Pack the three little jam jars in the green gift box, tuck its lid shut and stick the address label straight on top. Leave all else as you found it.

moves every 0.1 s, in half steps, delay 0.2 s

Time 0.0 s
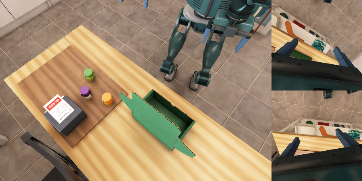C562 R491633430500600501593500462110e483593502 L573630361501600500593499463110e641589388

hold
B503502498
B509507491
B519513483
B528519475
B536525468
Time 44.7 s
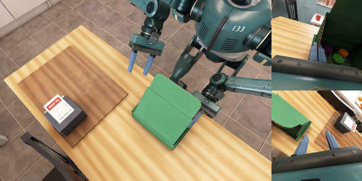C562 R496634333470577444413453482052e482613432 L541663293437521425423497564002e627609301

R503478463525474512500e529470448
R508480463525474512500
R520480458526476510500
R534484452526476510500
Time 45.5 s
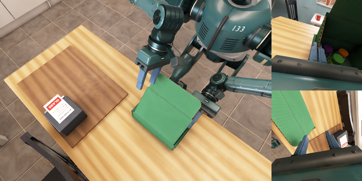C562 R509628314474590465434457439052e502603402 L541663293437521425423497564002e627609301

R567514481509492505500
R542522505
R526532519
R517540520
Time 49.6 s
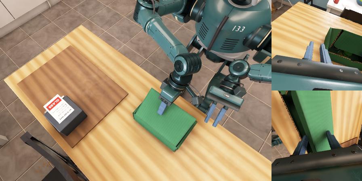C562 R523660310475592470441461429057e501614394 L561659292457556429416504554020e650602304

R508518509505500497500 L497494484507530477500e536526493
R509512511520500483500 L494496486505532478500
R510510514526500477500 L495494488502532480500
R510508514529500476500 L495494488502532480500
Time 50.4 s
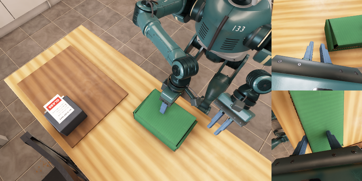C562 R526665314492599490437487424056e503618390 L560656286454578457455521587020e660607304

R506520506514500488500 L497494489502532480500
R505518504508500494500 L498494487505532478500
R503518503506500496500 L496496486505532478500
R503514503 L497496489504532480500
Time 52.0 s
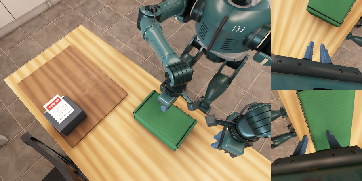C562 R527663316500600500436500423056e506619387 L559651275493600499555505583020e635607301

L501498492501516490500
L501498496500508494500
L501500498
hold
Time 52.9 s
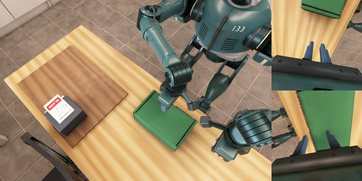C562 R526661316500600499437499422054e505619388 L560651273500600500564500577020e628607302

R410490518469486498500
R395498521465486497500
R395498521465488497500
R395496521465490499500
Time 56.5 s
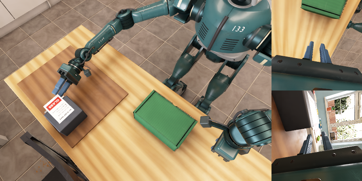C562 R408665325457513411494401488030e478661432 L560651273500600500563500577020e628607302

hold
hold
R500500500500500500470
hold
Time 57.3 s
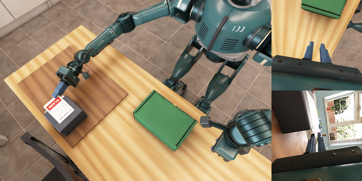C562 R407665323457513411495401488001e479661431 L560651273500600500563500577020e628607302

hold
Re495486503
R500502500
Re494476504
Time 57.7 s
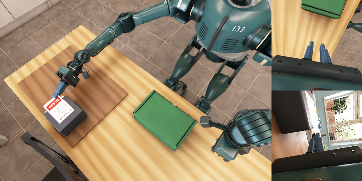C562 R407665323457513411494401489000e478660431 L560651273500600500563500577020e628607302

hold
R499502502e494476504
Re493476502
R499500502
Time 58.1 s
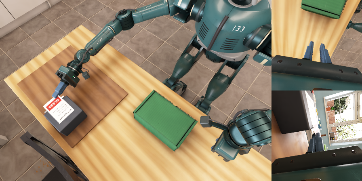C562 R407665323457513411494401489000e477656432 L560651273500600500563500577020e628607302

R497498501e499486502
R492486506e497480501
R485468514
R476456522
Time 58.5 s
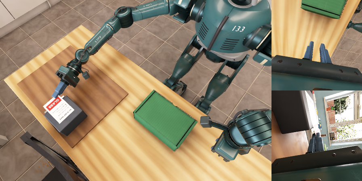C562 R407664323457514411494401488000e477652432 L560651273500600500563500577020e628607302

R484452518
R498450514
R520450511
R549464503
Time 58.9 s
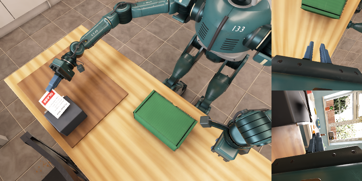C562 R405653327457514411494401488000e476646435 L560651273500600500563500577020e628607302

R574484492
R591494485498498499500
R599498485e512418514
R603500487500500500500e517422505
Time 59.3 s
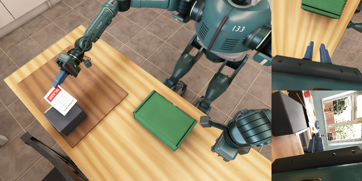C562 R419649326458513410494401488000e476631442 L560651273500600500563500577020e628607302

R603502487e516438501
R605502485e514456496
R605500485e511470493
R605500485e512472489
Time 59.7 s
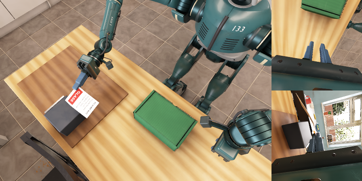C562 R444650324457513411494401488000e479617443 L560651273500600500563500577020e628607302

R608498484e513470479
R608496484
R608496484
R608498484
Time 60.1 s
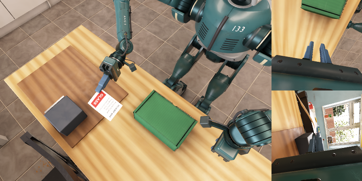C562 R464649321457513411494401488000e482610439 L560651273500600500563500577020e628607302

R606498483
R608496484
R608496484
R608498484 L492502506
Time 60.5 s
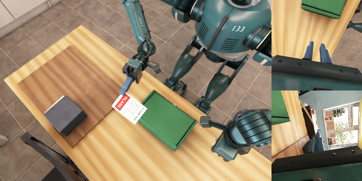C562 R490649318457514411495401488000e487604429 L560651273500600500563500577020e628607302

R608498484 L477508518500502500500
R597506487 L463512530
R575522490 L452516539e465494510
R546538494 L444518543
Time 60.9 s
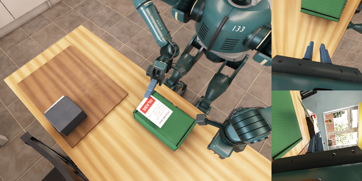C562 R510649316457514411495401487000e495600415 L555652276500600500564500577020e625607302

R520544496498498499500 L444518545
R504546499 L447518542
R498546499 L454516538
R498538499 L467512525
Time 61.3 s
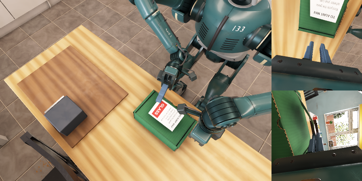C562 R516658315458513410494401488000e496605407 L544656286500600500564500577020e616607305

L484506512
hold
hold
hold
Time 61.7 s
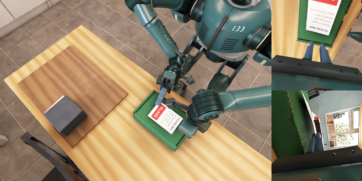C562 R516662315458513410494401488000e496608404 L539658289500600500564500577020e612607306

R501502509502502501500 L482504515497500503514
R501502517502504501500 L465510531494500506500
R500500515 L456524540492500506500
L458540539492500506500
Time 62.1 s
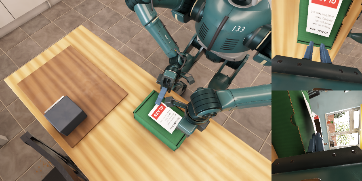C562 R516663317457514411494401487000e496607405 L536659293498600498564503577030e611607307

L474542523494500504500
L491534508
L500528500e501504498
L501522498
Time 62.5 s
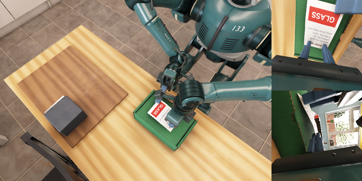C562 R516663317457514411494401487000e496607405 L530667298494600494564508576034e607609307

L501522498
hold
hold
R498500499498502499516 L501520498509500492500
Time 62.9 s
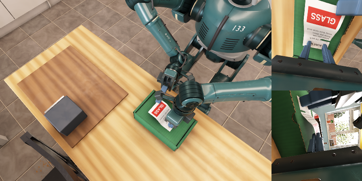C562 R516662317457514411494401487000e496607405 L530667298494600494564508577034e607609308

L501518498515500486500
R498500499500500500500 L501516498512500489500
hold
R501502498
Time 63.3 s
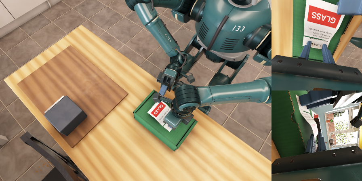C562 R516662317456513411494401488016e496608405 L530667298500600501564499577034e604611309

L501514498
L498502499
L495490503
L475484519
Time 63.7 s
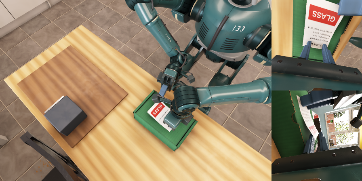C562 R516662317456513411494401488016e496608405 L530667298501600501564499577034e603611309

L457484537
L462498534
L479512519
L492522504
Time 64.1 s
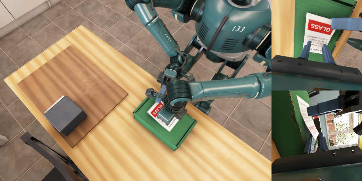C562 R516662317456513411494401488016e496607405 L523665304501600502564498577034e597611313

L497524501
L500518500
R499502502
R507502517 L500518500494500504500
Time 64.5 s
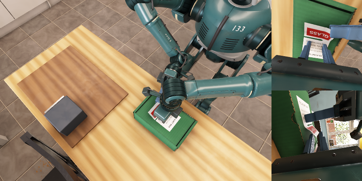C562 R516662317456513411494401488016e496607405 L522667304500600501564499577034e596612313

R515500532503500497500 L500518500486500510500
R517496533513500492500 L500516500491502510500
R515492532525500489500
R512482535528500486500
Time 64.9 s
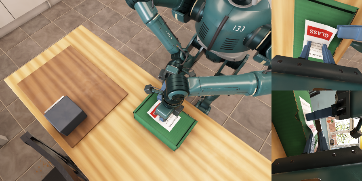C562 R519662323457518412492402484016e496605407 L522667304494600494564509577034e600610312

R512474542525500487500 L500516500
R508464549515500492500 L499504502
R504456554 L494490506
R500454552501500498500 L474484521
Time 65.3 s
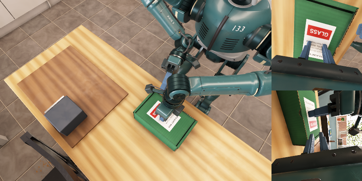C562 R521657332459536416485407468016e496595420 L522667304495600494564508576034e600610312

R500462546 L457484535
R500480525 L465500531
R500494506 L479512519
L492522506
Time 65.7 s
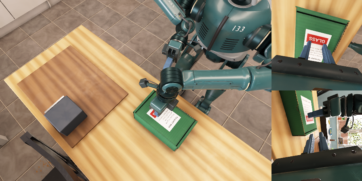C562 R521649342459536416484407467016e496591432 L515665311495600494564508576034e593610316

L497524501e496502501
L500518500
L500518500501500498500
R498502499 L499518497509500492500
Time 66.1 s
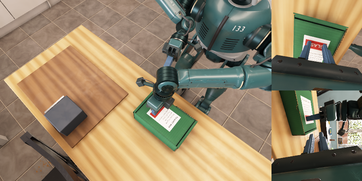C562 R522649342459536416484407468016e496591432 L514667311494600494564509576034e592610317

L499518497515500486500
L498516499512500489500
hold
L500518500
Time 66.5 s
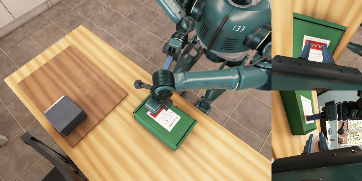C562 R521649342459536416484407467016e496591432 L514667311501600501564499577034e588614319

hold
hold
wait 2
R497502497
hold
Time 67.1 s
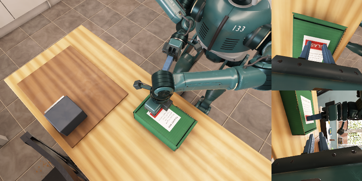C562 R521649342459536416484407468016e496591432 L514667311500600501564499577034e588614319

R497502497
hold
hold
hold
R499502497500500500540 L500498500
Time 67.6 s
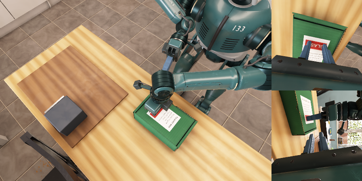C562 R521649341459536416484407468016e496591432 L514667311500600501564499577034e588614319

R499502497500500500540 L503476499
R498500499500500500540 L513452492
R501498503500500500535 L532442485
L553450471
L571460462
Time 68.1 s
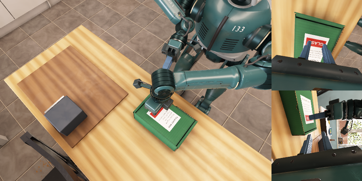C562 R521649341459536416484407467043e496591432 L517659309501600502564498577034e591610319

L579464456
L581464457
L579466458
L576466459e569480482
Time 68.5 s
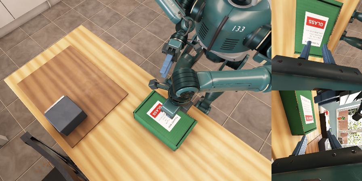C562 R521649341459536416484407467060e496591432 L531652301501600502564498577034e607604311

L561474467
L545480477
L523490488
hold
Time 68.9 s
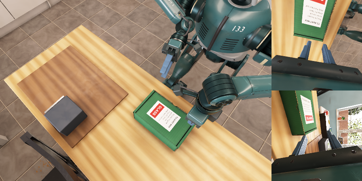C562 R521649341459536416484407467060e496591432 L546645294501600502564498577034e619602307

L500500500
hold
hold
hold
hold
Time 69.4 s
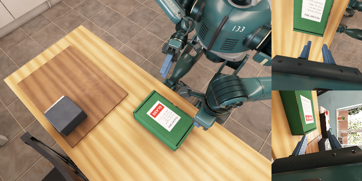C562 R521649341459536416484407467060e496591432 L548644293501600502564498577034e620601307

R502500501
hold
hold
hold
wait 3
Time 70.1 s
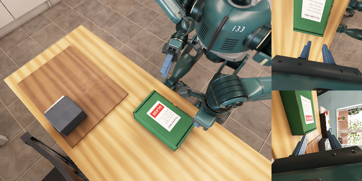C562 R521649341459536416484407467060e496591432 L548644293501600502564498577034e619601307

hold
hold
hold
hold
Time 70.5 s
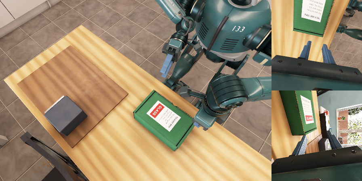C562 R521649341459536416484407467060e496591432 L548644293501600502564498577034e619601307

done
